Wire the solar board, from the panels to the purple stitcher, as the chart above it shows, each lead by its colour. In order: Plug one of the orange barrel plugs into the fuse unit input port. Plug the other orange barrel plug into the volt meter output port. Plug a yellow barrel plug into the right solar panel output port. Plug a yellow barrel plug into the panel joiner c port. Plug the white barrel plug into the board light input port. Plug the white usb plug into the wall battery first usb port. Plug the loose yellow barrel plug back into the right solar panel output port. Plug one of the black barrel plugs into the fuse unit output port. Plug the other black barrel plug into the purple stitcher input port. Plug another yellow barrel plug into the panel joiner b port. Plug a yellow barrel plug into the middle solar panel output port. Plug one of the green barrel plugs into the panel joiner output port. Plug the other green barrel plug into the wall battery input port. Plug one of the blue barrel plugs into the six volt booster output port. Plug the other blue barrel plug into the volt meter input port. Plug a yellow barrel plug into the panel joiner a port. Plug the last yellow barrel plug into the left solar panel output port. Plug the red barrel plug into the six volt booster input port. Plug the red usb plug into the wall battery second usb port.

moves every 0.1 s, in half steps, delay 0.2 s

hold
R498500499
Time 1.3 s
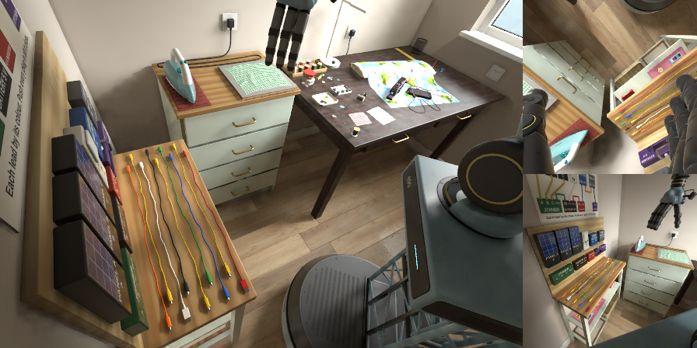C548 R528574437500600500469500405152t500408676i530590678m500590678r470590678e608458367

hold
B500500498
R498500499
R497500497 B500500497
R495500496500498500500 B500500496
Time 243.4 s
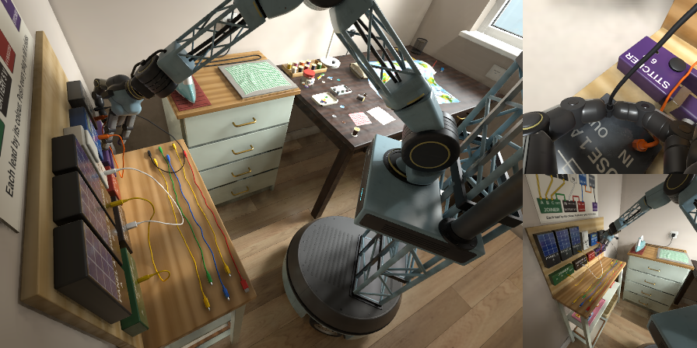C548 R385631423419556517535570437005t500484657i530611668m500513659r470618663e539531422

R490504494i500492505
R497502495
R500502497
R501502498
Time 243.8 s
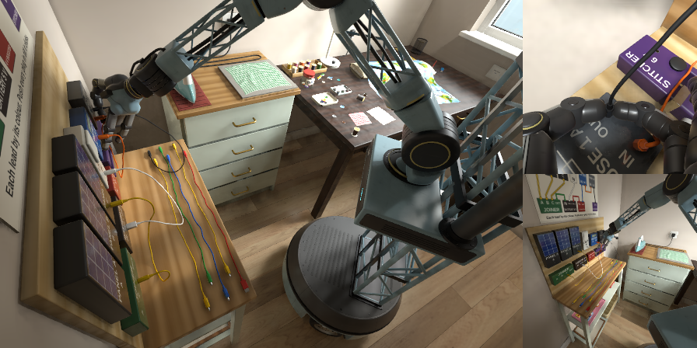C548 R385631422419557516537569438005t500484657i530600674m500512659r470618663e539531421

R500502500t500513493i500500499m500479488r500492506
hold
Rt500514492i500499500m500479487r500492506
Ri500497501r500491506
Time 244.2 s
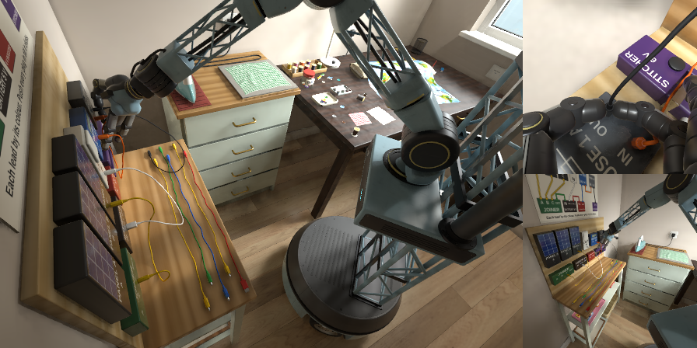C548 R385631422419557517536570438005t500484658i530598676m500512660r470617664e539531422

hold
Rt500513493i500501500m500481488r500493505
R498500499t500505496i500513493m500491494r500499500
Rt500497500i500517491m500503499r500506495
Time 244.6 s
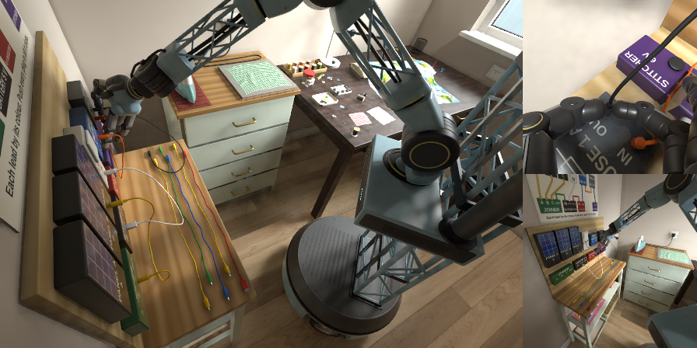C548 R385631422419557517536570438005t500484658i530595676m500512660r470616664e539531422

Rt500494501i500516490m500508500r500507494
R502498501t500494501i500516489m500508500
R509496505t500495500i500513489m500508500r500505495
R521490513t500498499m500505500r500504496
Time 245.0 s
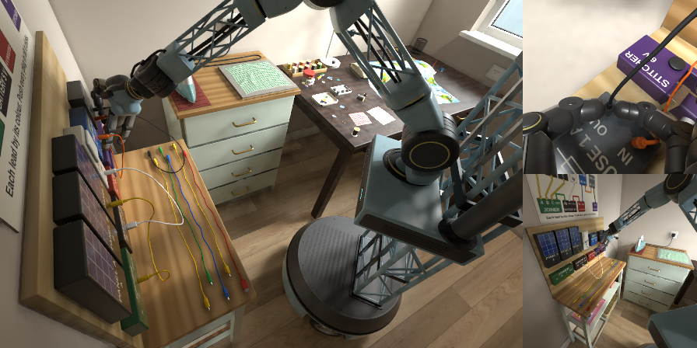C548 R385631422419556518535570437013t500480658i530613666m500517660r470621660e539531422

R533482520m500502500r500502498
R544470525i500505496m500499500
R556458530i500505496m500498500r500500501
R562446533m500498500
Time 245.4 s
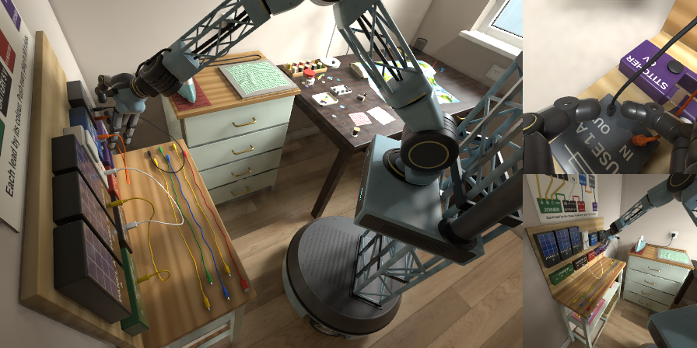C548 R389629425419555519533570437022t500477658i530619662m500523660r470625656e542528424

R565442535i500503497
R565442535
R565442535
R555450532
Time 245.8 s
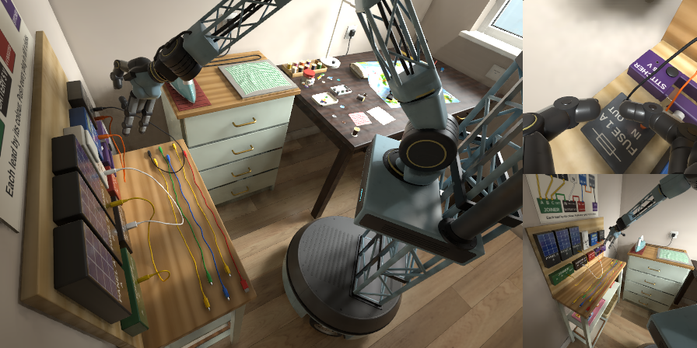C548 R404617432419555519533571437020t500477657i530624658m500521660r470624658e559514427

R538464523
R521482513
R509494505
hold
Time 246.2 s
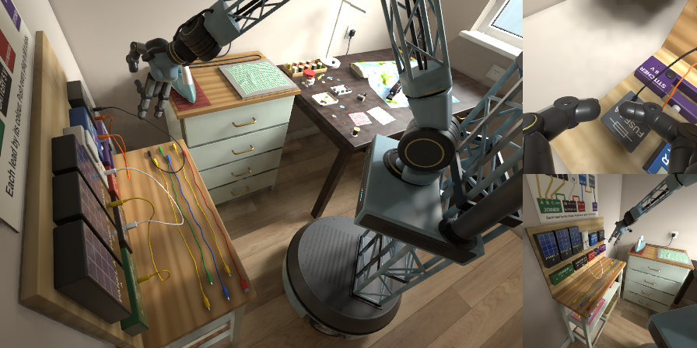C548 R414607438419555519533570437020t500477657i530625657m500520660r470623658e569507425

hold
hold
hold
hold
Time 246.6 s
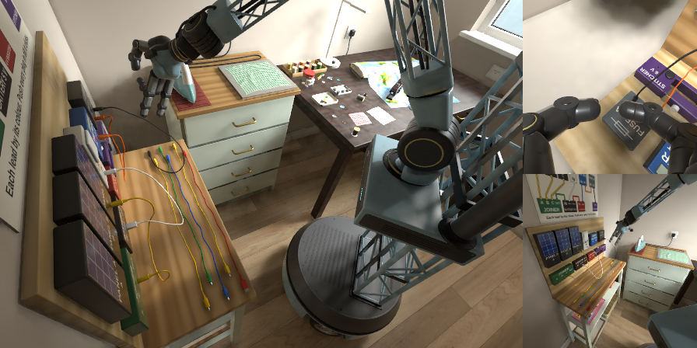C548 R415607438419555519533570437020t500477657i530625657m500520660r470623658e569507425

hold
hold
hold
hold
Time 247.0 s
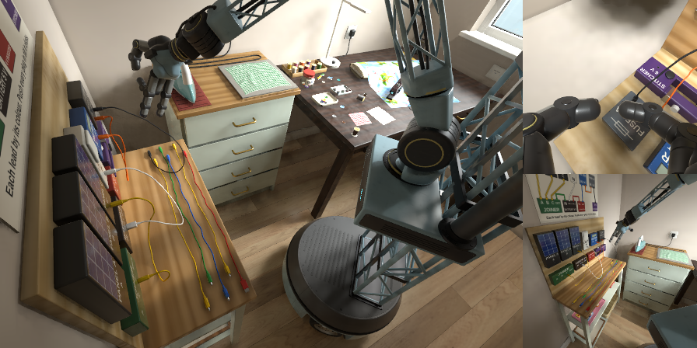C548 R415607438419555519533570437020t500477657i530625657m500520660r470623658e569507425

R504504501504498498500t500499500m500501500
R507510504508496497500
R513518506512494495500
R519526509519494493500
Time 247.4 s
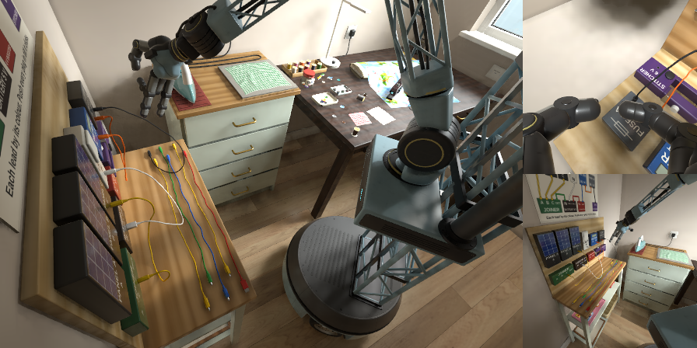C548 R415608439419556519535571439021t500477657i530625657m500521660r470623658e569506425

R526534512525490490500
R529542515527488487500
R531546519530488487500
R532548518532486485500
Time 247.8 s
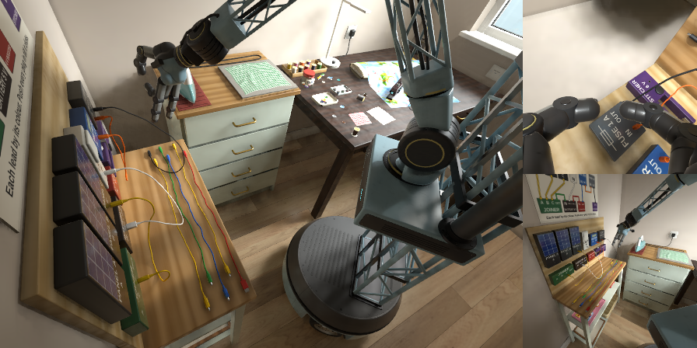C548 R420614441421558523543577453022t500476657i530625657m500521660r470623658e568506423

R532546515530486484500
R534546516530488484500
R531546516530486484500
R531548516529486482500
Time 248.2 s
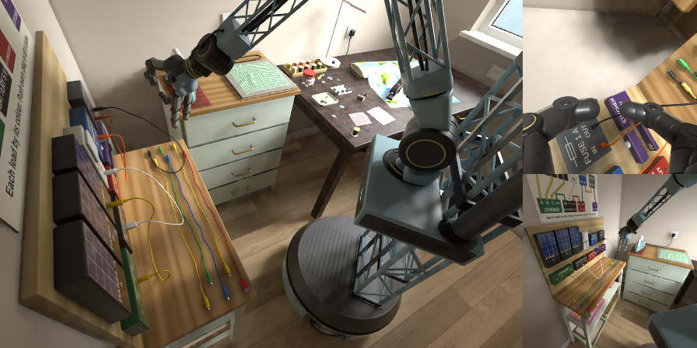C548 R426623444425560528554580474022t500476657i530625657m500521660r470623658e567507421

R529548515529486482500
R528548514529486482500
R528548514529486482500
R529546515529486482500
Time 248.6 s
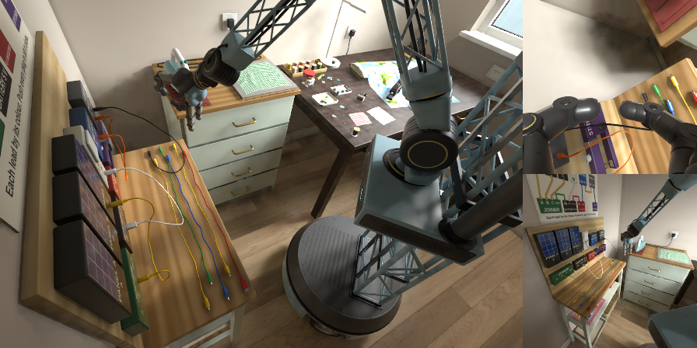C548 R433633448429562533565576498022t500476657i530625657m500521660r470623658e563508418

R529546515530486481500
R529546515528486480500
R529548515527486481500
R529548515527486481500
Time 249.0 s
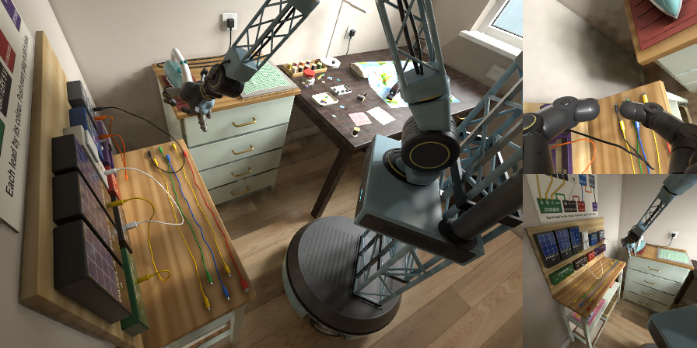C548 R439643451433563539574564522022t500476657i530625657m500521660r470623658e559510415

R526546512527486478500
R525546511527486478500
R522548511526486480500
R519548511526486480500e465526480
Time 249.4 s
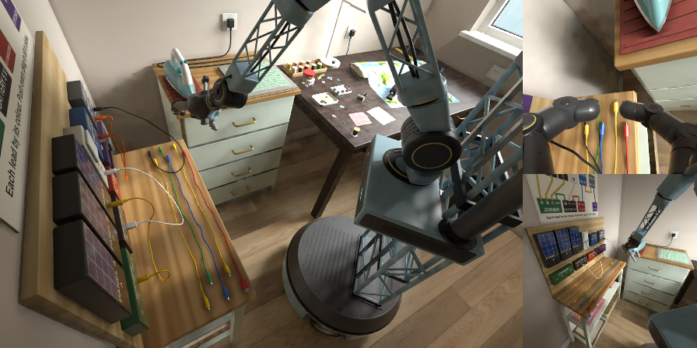C548 R446654455439565546579543544022t500476657i530625657m500521660r470623658e551515409

R515548507525486477500e463528473
R512546505525486477500
R510546504525486477500
R507546504524486476500
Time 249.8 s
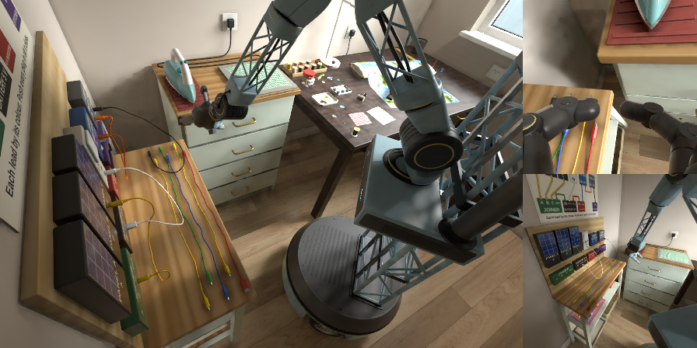C548 R450665457444565552578520559022t500476657i530625657m500521660r470623658e543521404

R498544499521486479500
R488540492517488483500
R470532482513492488500
R453524472511496491500
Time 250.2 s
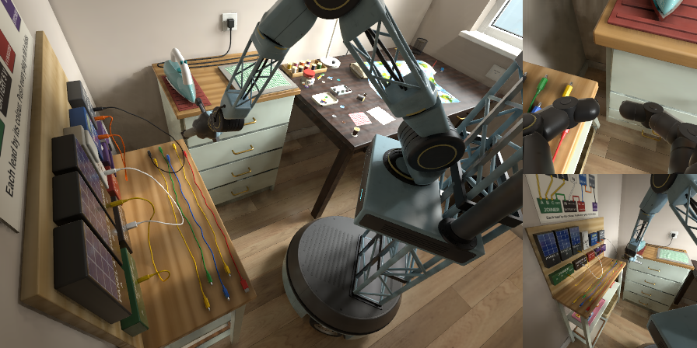C548 R450675457449564557572496569022t500476657i530625657m500521660r470623658e535529396

R435518465505498494500
R424514460e470542455
R416512456e472544462
R415510455502500501500e471546467
